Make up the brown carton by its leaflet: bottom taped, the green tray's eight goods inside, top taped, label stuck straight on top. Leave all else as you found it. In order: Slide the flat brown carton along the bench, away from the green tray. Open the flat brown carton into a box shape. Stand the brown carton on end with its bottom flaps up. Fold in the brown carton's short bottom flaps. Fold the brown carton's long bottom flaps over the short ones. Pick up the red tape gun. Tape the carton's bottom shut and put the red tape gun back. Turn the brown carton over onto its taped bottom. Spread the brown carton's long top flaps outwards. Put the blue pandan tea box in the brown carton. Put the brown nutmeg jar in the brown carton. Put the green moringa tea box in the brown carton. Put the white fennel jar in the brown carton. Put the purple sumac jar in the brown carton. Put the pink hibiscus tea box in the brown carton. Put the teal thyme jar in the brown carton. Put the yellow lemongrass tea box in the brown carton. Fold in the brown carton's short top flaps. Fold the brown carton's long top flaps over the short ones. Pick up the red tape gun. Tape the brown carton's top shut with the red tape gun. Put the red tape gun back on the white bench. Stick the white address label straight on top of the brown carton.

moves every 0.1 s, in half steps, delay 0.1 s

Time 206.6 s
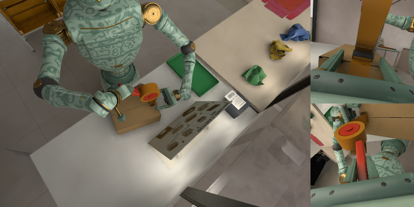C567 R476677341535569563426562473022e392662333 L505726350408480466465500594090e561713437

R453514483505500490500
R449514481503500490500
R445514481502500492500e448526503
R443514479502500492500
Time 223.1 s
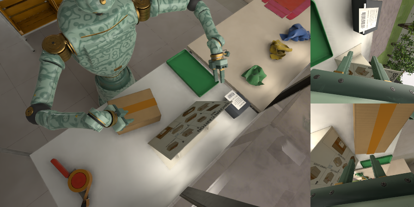C567 R477697317546582535440500580040e384676311 L605715377527566430528425440047e563669483

L562508500506462498500
L544504501506474498500
L524502501504486498500
L506500502500494498497
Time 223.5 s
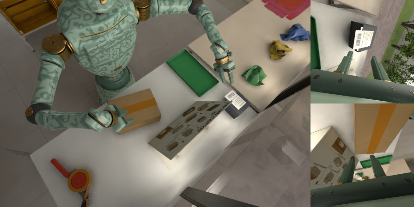C567 R477697317546582535440500580040e384676311 L617716377544568442541427446047e565668475

L498500502500498500497
L498498500500500500500
L500498500
hold
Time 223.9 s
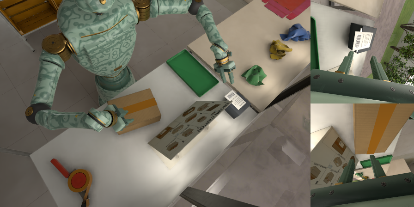C567 R477697317546582535440500580040e384676311 L617716377545568442542427446044e565669475

hold
L502510500498500498500
L504524498496500496500
L508538496492498496500
L510548497490498493500
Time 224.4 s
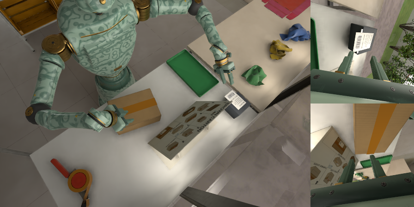C567 R477697317546582535440500580040e384676311 L618720376546566441540425448044e564671474

L512552497490498491500
L512548497490498493500
L515538491492498496500
L517528483496498496500
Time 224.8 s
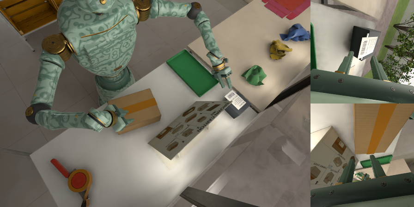C567 R477697317546582535440500580040e384676311 L621730375550560437538420453044e564676473

L519514477e502508468
L519504477498500498500e502500468
L517498481
L513498485
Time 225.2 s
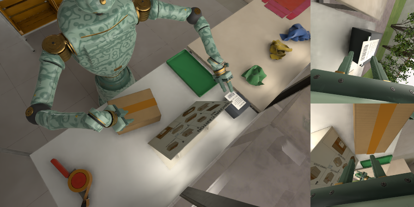C567 R477697317546582535440500580040e384676311 L625734370551557436536418455044e564679465

L507500490
hold
hold
L498498502500500500460
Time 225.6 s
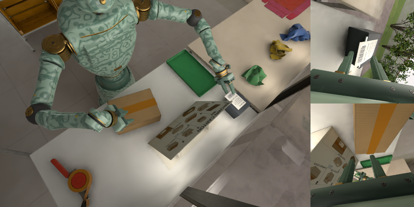C567 R477697317546582535440500580040e384676311 L627734369552557436536418456044e564679463

L500498502500500500460
L500498502500500500474
hold
hold
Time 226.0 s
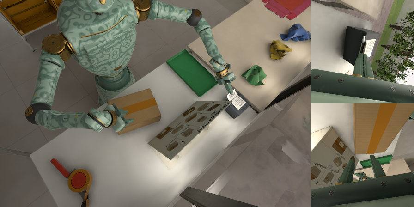C567 R477697317546582535440500580040e384676311 L627733368552556436535417456000e565679463

hold
R492502504500504500500 L496498504
R482508507500510500500 L496486506
R463514512500518500500 L494470506
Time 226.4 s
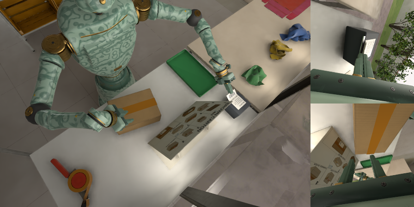C567 R477698317546582534441500581040e383676312 L627733368552556435535417456000e564679464

R449518517500524500500 L493454510
R445522519500526500500 L491444512
R449524517500526500500 L489436511
R461518514500520500500 L485424517e500462534
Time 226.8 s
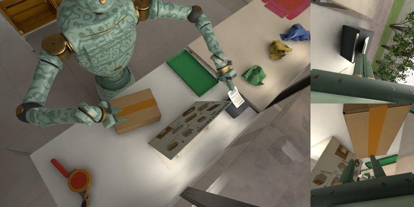C567 R467702321552582526455500589040e370679315 L626724370552557436536418456000e565675467

R473510510500512500500 L479418523
L460428526500506500500
L438444526500514500500
R500500500 L416466529500524500500
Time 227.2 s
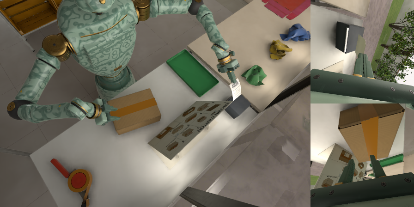C567 R461705322554582520465500594040e362680318 L621708374551557435535418455000e564668476

L398488528500530500500
L392498528500532500500
L390500526500534500500
L389500518500536502500
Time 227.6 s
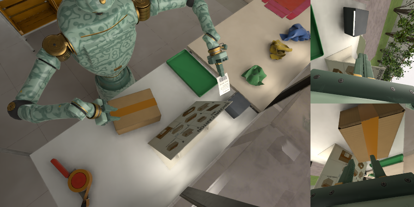C567 R461705322554582520465500594040e362680318 L597704381535557426524418448000e559667493

L387502507500536502500
L392502496500538500500
L397500486500538500500
L401500476500538500500
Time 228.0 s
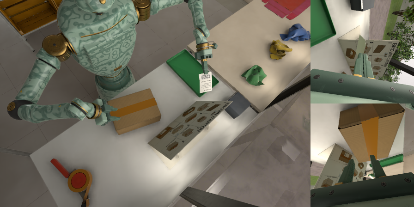C567 R461705322554582520465500594040e362680318 L577704382517557420511418444000e557667498

L408500467500538500500
L412500459500538502500e518498459
L414500455500538502500e521496447
L417498451500538500500e523496443
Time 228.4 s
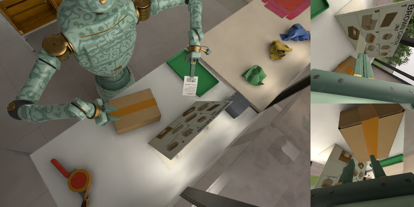C567 R461705322554582520465500594040e362680318 L554704374490557419494418443000e561666489

L419498451500538500500e522498437
L419498451500536500500
L419498451498536500500
L419498451498538500500
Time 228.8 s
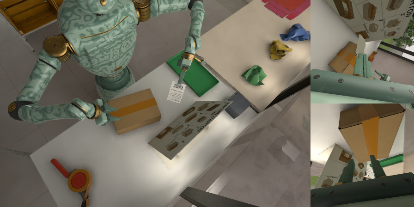C567 R461705322554582520465500594040e362680317 L538704364471557423480418446000e564666478

L421498451500536500500
L419500451500536500500
L419498451500536500500
L419498451500536502500
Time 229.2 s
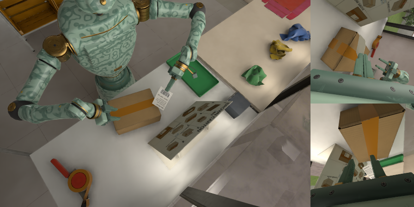C567 R461705322554582520465500594040e362680317 L518704352448557436464418456000e565669454

L421498451500536500500
L421500453500536500500
L419498451498536500500
L419498451498536500500
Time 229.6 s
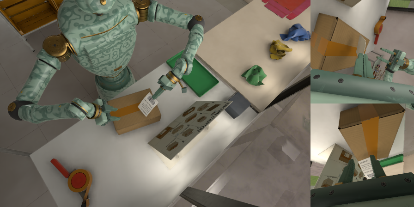C567 R461705322554582520465500594040e362680317 L501704341432557454454418467000e560672432

L424498455500534500500
L442498467500526500500
L461498478498516500500
L481500489498508500500
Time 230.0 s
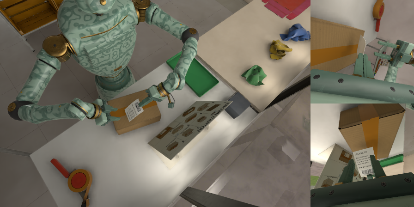C567 R461705322554582520465500594040e362680317 L486703332423557470447418479000e551673416

hold
hold
hold
L500498502
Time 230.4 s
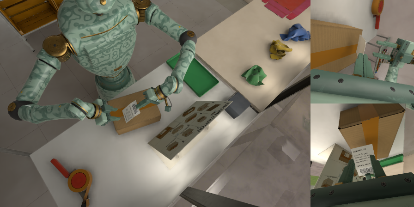C567 R461705322554582520465500594040e362680317 L485703331422556471447417481000e550673415

R500500502 L500500502
R506506504 L502510502500498500500
R514512507 L502522502e500502504
R520516507 L504530500500498498500e500506504
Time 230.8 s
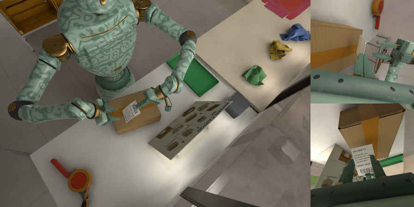C567 R462706323554582521465500594040e363681317 L485705331423556471447417480000e550673416

R522518507 L504532502500498498500
R523522509 L508536504502498498500
R523520509 L516532505502498496500
R521518511500498500500 L518530507502498492500
